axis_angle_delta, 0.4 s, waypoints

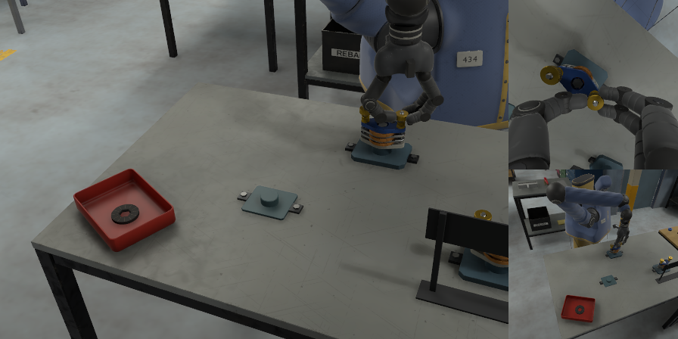R 487 -382 95, 0 1 -100, 10 99 1, 14, tips 0 -19 158, 15 17 160, -15 18 160. Base. Camera 1473 -818 773, -80 10 -59, 19 98 -8

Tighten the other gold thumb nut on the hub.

position: 0.1 0.0 0.0; rotation: -0.37 0.27 0.89 0.1; gripper: 2.6; thumb: 0.0 -0.7 0.0; index: 0.0 0.8 -0.1; middle: 0.0 0.7 -0.1
base: 0.0 0.0 0.0
